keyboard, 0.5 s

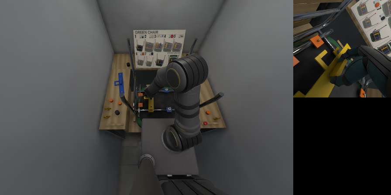R 35 687 383, 13 99 -12, -2 12 99, 47, tips 12 10 104, 20 63 105, 4 76 105. Base. Head 0 62. Camera 840, 0 88 47, 100 0 0

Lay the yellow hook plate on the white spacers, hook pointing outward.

> f1 w1 x15
